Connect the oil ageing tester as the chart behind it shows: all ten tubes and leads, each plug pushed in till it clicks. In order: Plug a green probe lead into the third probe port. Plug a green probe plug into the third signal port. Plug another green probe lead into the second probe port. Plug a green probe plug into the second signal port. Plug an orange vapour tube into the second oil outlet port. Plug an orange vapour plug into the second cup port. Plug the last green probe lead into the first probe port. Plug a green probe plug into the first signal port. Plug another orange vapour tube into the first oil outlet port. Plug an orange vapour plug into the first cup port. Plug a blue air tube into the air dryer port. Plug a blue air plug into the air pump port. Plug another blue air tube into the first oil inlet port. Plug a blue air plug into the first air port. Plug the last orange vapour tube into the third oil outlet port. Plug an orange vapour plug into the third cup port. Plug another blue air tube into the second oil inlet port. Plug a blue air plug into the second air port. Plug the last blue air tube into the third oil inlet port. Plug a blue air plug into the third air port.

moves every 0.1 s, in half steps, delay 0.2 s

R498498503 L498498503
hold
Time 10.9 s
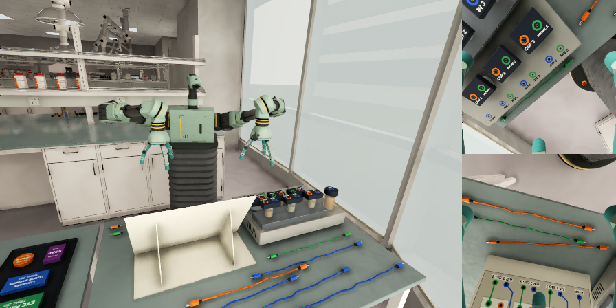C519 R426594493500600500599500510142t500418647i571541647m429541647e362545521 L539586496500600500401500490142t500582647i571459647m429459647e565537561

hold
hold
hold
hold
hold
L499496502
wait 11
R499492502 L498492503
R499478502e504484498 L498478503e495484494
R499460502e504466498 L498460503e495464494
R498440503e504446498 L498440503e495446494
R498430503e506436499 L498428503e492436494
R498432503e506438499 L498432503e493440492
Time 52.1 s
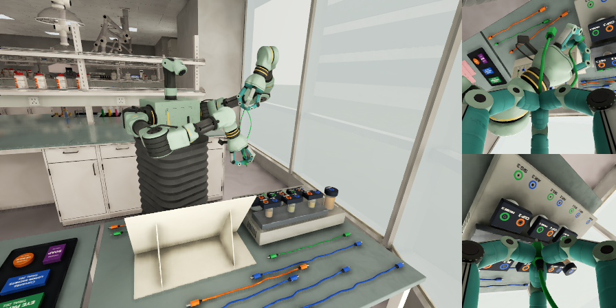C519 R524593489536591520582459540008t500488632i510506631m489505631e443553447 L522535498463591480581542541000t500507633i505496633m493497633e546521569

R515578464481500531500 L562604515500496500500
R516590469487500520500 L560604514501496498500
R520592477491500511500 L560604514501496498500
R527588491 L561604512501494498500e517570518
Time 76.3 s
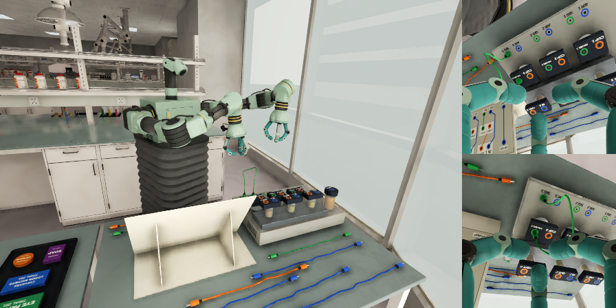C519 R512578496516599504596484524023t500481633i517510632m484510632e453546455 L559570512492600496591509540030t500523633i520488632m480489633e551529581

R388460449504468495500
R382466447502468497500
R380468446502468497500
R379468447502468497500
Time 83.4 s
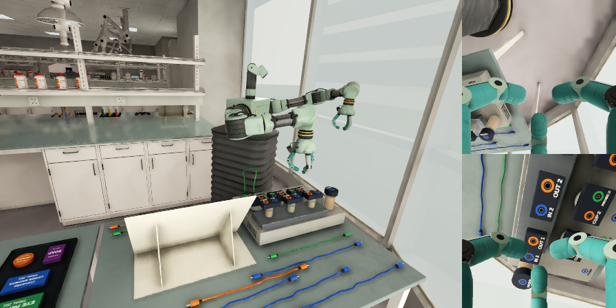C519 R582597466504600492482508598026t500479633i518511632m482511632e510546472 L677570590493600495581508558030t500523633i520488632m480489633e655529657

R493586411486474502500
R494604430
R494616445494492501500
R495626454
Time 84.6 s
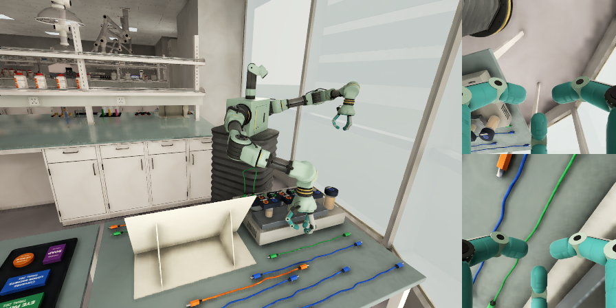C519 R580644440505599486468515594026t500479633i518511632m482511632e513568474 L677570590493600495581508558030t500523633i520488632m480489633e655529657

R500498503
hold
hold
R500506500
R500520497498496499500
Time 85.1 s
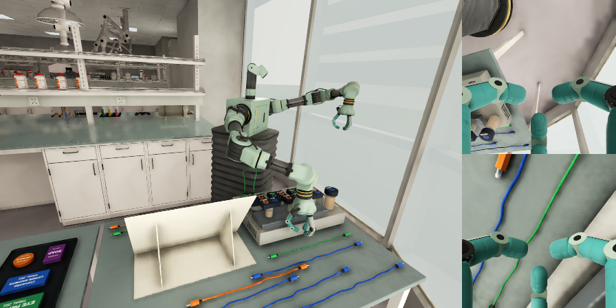C519 R580644440505599485468515593026t500479633i518511632m482511632e513568474 L677570590493600495581508558030t500523633i520488632m480489633e655529657

R499542492498494499500
R500562487500492500500
R501572488500494500500
R500572493500494500500
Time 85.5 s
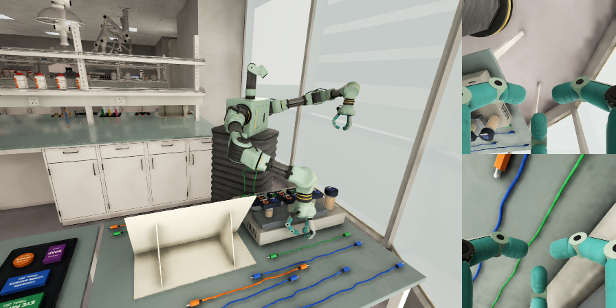C519 R580650438505599485466516593026t500479633i518511632m482511632e515571474 L677570590493600495581508558030t500523633i520488632m480489633e655529657

R500558497
R499544502
R498526503
R499514504
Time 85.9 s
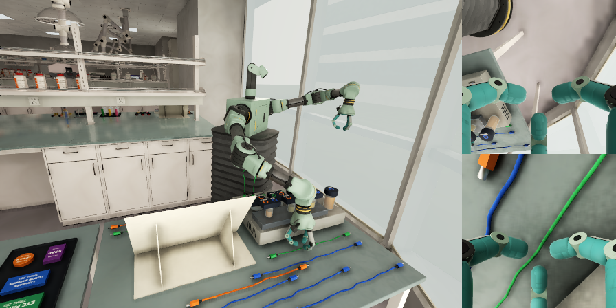C519 R581661437506599486463515592026t500479633i518511632m482511632e518577476 L677570590493600495581508558030t500523633i520488632m480489633e655529657

hold
hold
R499502502i501500501m500500501 L499498502
hold
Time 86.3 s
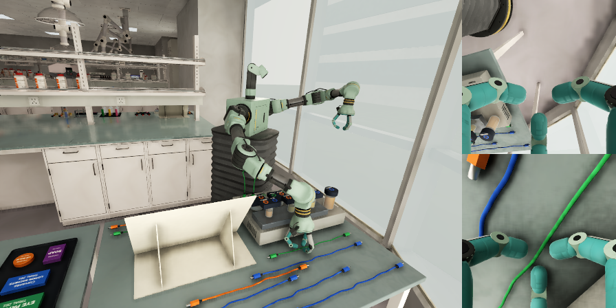C519 R581662437506599485463516592026t500479633i518510632m482510632e519578477 L677570590493600495581508558030t500523633i520488632m480489633e655529657

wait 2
R497502500508500503500t500505500i497498501m503498501
R498504499515500507500
R500504497523500510500t500505500i496498501m504498501
R500502497523500510500t500504500i496498501m504498501
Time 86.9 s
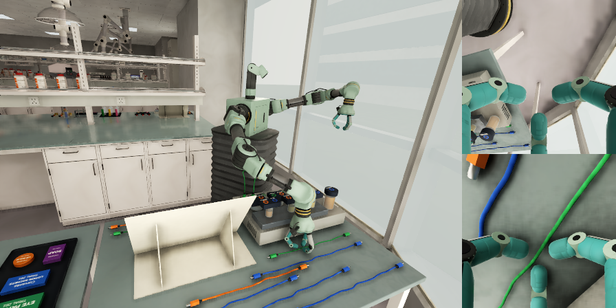C519 R581662437505599489463512592020t500482633i516509632m484509632e521578477 L677570590493600495581508558030t500523633i520488632m480489633e655529657

R500500500518500506500t500504500i496498501m503498501
R499500502t500504500i496498501m503498501
Rt500504500i496498500m504498500
Rt500504500i496498500m504498500
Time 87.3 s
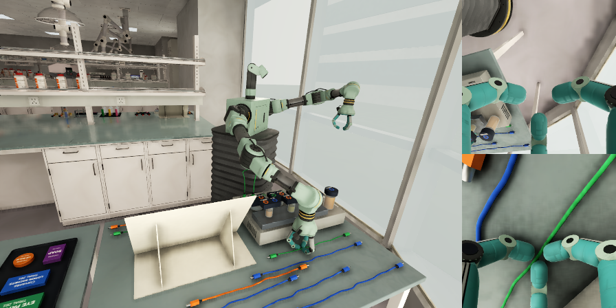C519 R581663437501600499463501593010t500487632i511506632m489507632e528578478 L677570590493600495581508558030t500523633i520488632m480489633e655529657

Rt500504500i496498500m504498500
Rt500504501i496498501m504498501
Rt500504500m504498500
Rt500505500i496497500m504497500
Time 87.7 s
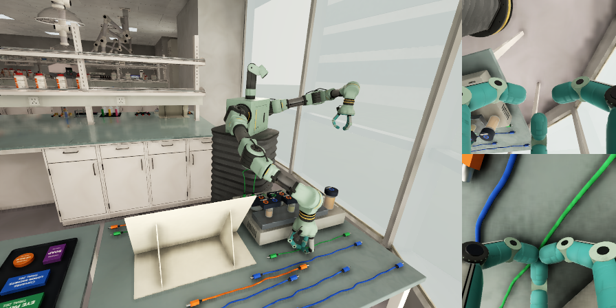C519 R581662437501600500463501593002t500491633i508505633m492505633e528578478 L677570590493600495581508558030t500523633i520488632m480489633e655529657

Rt500502499i498499499m502499499
Rt500508494i490494492m510494492
Rt500515488i482489483m518489483
Rt500518484i477486476m523486476
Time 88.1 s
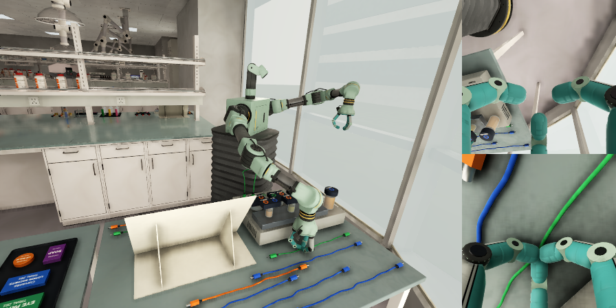C519 R581662437501600500463501593000t500493634i507504634m493504634e528578478 L677570590493600495581508558030t500523633i520488632m480489633e655529657

Rt500518485i477487477
hold
Ri478487478m522487478
hold
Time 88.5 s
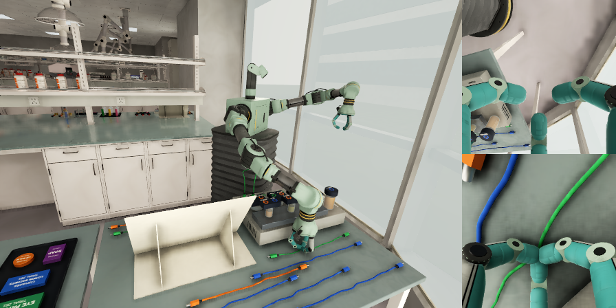C519 R581662437501600500463501593000t500493633i506504633m494504633e528578478 L677570590493600495581508558030t500523633i520488632m480489633e655529657

R498498503
R498490503
R498472503
R498448503m522487477
R498418503i478487477
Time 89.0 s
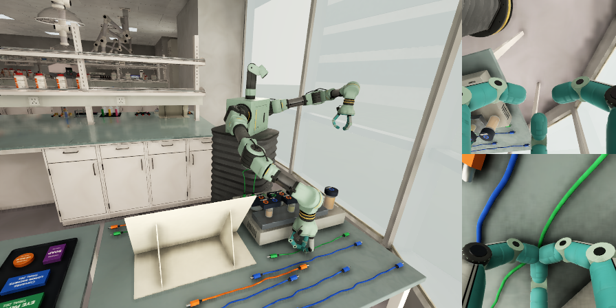C519 R581662437501600500463500593000t500493634i506504633m494504633e528578478 L677570590493600495581508558030t500523633i520488632m480489633e655529657

R498396503500502500500
R496384505500508500500
R498382503502516501500
R499386504502528501500
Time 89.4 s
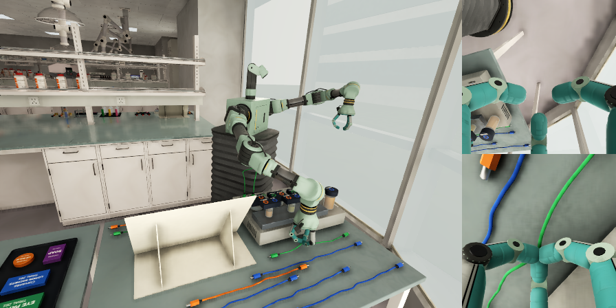C519 R581650437501600500463501593000t500493634i506504633m494504633e523570475 L677570590493600495581508558030t500523633i520488632m480489633e655529657

R499394502500538500500
R499402504500546500500
R498406503500548500500
R499406504500550500500
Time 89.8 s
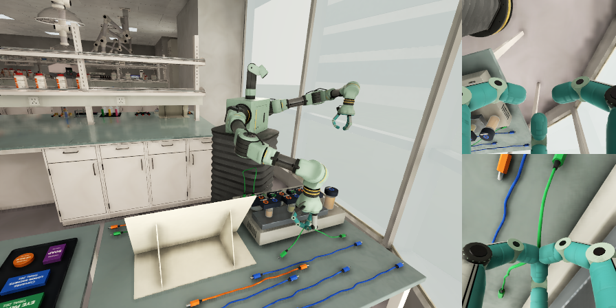C519 R581632437501600500478501598000t500493634i506504633m494504633e520561473 L677570590493600495581508558030t500523633i520488632m480489633e655529657

R498406503500550500500
R498406503500550500500
R498408503500548500500
R500410503502542501500
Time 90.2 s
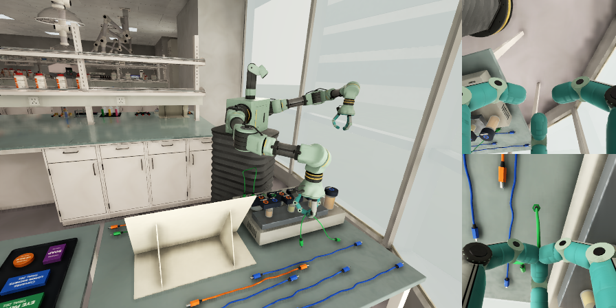C519 R581616437501600499509501600000t500493634i506504633m494504633e519555473 L677570590493600495581508558030t500523633i520488632m480489633e655529657

R500416503502534501500
R500430503502522501500
R499448504500512500500
R498466503
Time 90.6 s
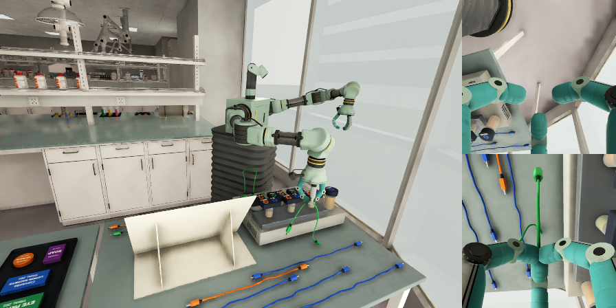C519 R581604437500600500528500596000t500493634i506504633m494504633e519548473 L677570590493600495581508558030t500523633i520488632m480489633e655529657

hold
hold
hold
hold
